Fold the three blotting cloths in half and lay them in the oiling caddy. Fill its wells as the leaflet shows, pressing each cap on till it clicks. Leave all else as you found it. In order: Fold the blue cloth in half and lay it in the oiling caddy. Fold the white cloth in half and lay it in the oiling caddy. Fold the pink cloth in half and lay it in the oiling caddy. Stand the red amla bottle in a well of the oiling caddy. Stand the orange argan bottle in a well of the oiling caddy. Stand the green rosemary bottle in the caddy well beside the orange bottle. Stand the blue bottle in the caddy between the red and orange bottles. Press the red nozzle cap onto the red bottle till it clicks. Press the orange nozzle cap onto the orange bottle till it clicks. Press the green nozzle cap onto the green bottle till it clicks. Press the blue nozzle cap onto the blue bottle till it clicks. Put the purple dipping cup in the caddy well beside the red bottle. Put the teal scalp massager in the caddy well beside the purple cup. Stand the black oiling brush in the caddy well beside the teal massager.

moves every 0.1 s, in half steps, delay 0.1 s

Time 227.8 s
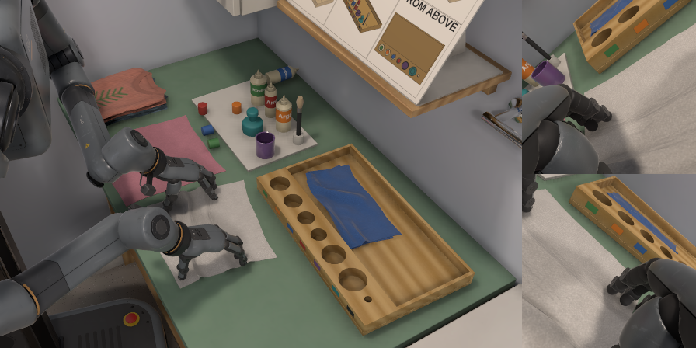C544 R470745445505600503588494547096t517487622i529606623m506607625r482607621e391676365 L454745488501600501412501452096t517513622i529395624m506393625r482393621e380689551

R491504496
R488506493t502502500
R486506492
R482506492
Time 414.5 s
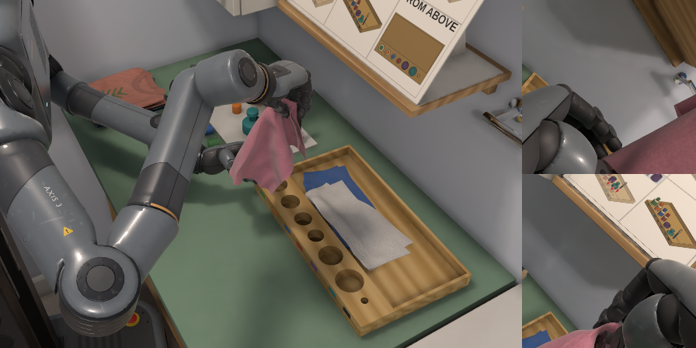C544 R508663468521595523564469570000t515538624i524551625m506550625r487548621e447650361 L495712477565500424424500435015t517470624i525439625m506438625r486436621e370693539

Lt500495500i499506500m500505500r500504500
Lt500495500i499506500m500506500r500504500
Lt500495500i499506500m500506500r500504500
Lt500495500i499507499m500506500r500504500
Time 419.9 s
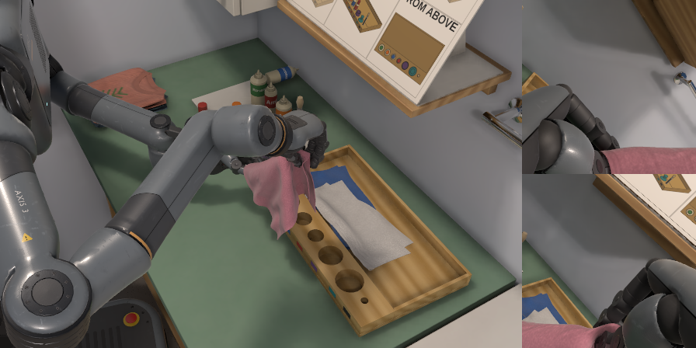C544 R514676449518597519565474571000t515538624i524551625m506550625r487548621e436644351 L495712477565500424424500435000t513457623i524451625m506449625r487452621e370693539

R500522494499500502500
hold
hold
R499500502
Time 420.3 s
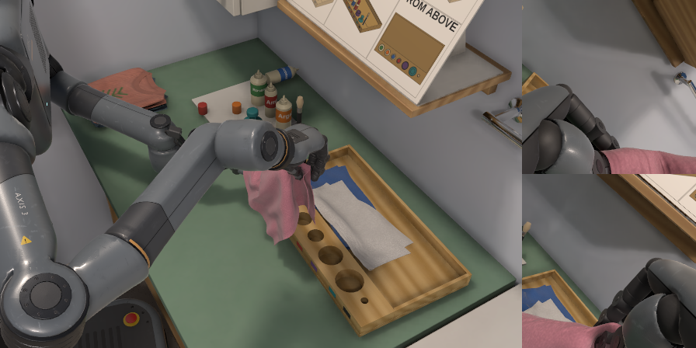C544 R514681448516597518566476571000t515538624i524551625m506550625r487548621e435646351 L495712477565500424424500435000t513457623i524451625m506449625r487452621e370693539

hold
R500500500
hold
hold
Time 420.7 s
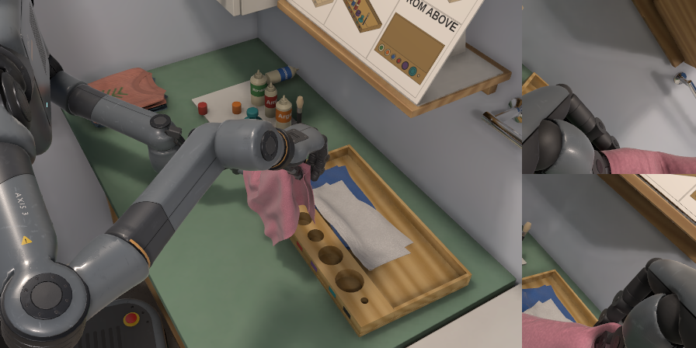C544 R514681448516597518566476571000t515538624i524551625m506550625r487548621e435646351 L495712477565500424424500435000t513457623i524451625m506449625r487452621e370693539

hold
hold
hold
hold
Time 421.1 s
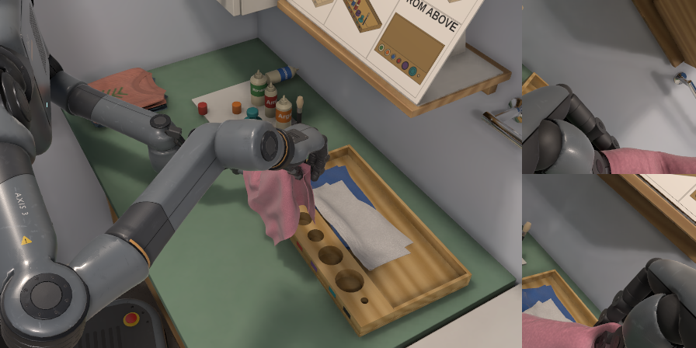C544 R514681448516597518566476571000t515538624i524551625m506550625r487548621e435646351 L495712477565500424424500435000t513457623i524451625m506449625r487452621e370693539

hold
hold
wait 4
L500498500498504499500
L499498502494506498500
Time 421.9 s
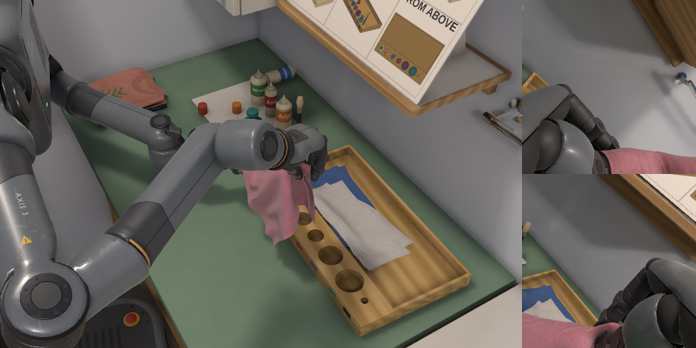C544 R514681448516597518566476571000t515538624i524551625m506550625r487548621e435646351 L495712477565500424424500435000t513457623i524451625m506449625r487452621e370693539

L499498502492510494500
L500496500490512494500
L501492503486516492500
L502488505483518489500
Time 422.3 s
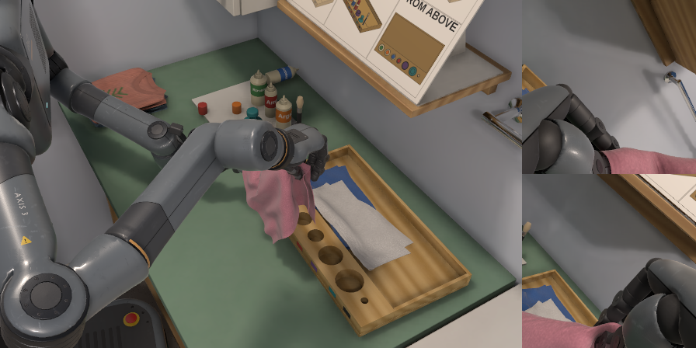C544 R514681448516597518566476571000t515538624i524551625m506550625r487548621e435646351 L495711477558492419419499442000t513457623i524451625m506449625r487452621e372692542

L502486505483520489500
L501486503483520489500
L497484501490518492500
L497480503500514496500
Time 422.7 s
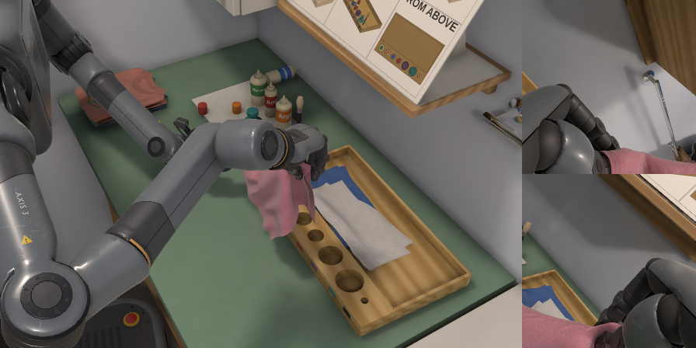C544 R514681448516597518566476571000t515538624i524551625m506550625r487548621e435646351 L494708477544478413411500455000t513457623i524451624m506449625r487452621e385686554

L495476502513508501500
L495472502523506503500
L493468501526506504500
L491464496526506504500
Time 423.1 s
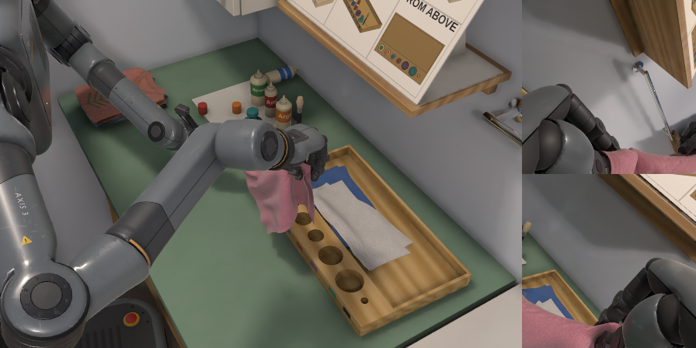C544 R514681448516597518566476571000t515538624i524551625m506550625r487548621e435646351 L493703478538488408408505461000t513457623i524451624m506448626r487452621e384684559

L488460493527506503500e402556386
L489462500527506503500
L490468509528504505500
L492466503528504505500
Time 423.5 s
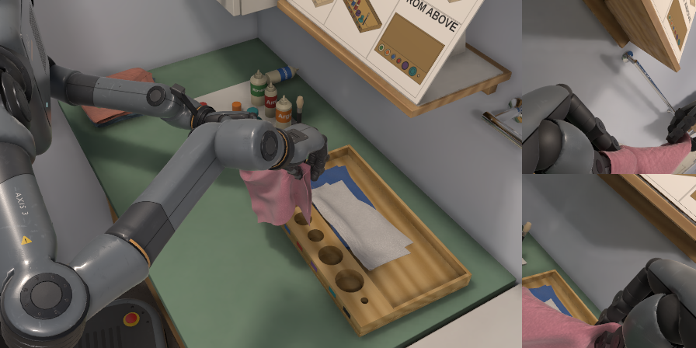C544 R514681448516597518566476571000t515538624i524551625m506550625r487548621e435646351 L491696478535506406406510466000t513456622i524451624m506448626r487452621e366692539

L497480503516502502500
hold
L500498500500500500500
hold
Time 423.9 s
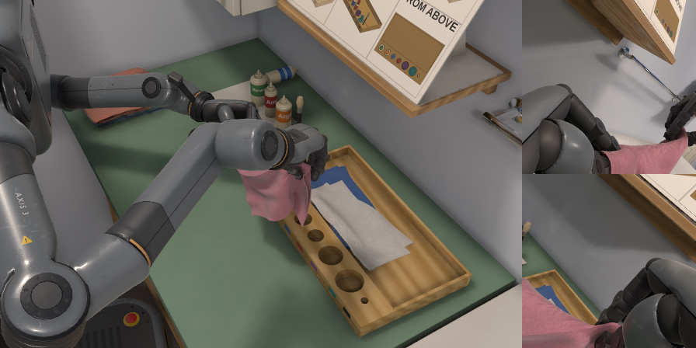C544 R514681448516597518566476571000t515538624i524551625m506550625r487548621e435646351 L490692479533519408406512469000t513456622i524451624m506448626r487452621e363694531

hold
hold
hold
L500498500502500501500
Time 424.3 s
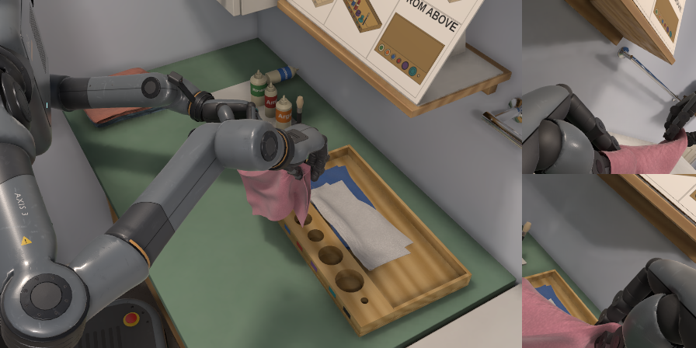C544 R514681448516597518566476571000t515538624i524551625m506550625r487548621e435646351 L490691479533519408406512469000t513456622i524451624m506448626r487452621e363694530

L498484499512502503500
L494470498523504503500e507500499
L494466498528502501500e506500500
L494468500529498497500e506502496
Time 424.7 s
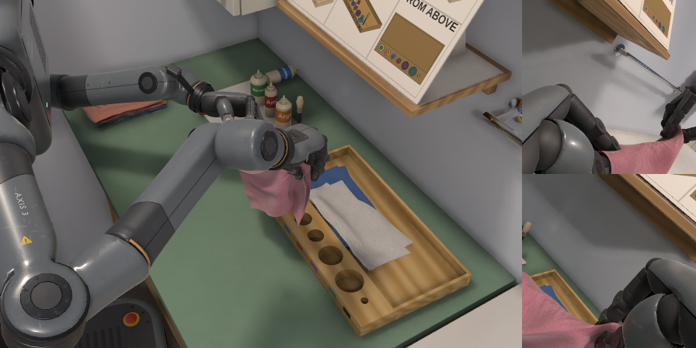C544 R514681448516597518566476571000t515538624i524551625m506550625r487548621e435646351 L490688479531530410405514472000t513456622i524451624m506448626r487452621e364694529

L494468498528496494500e504502500
L493470495526496494500e508500508
L495468496527496492500e511500511
L495470496527496492500e510500502
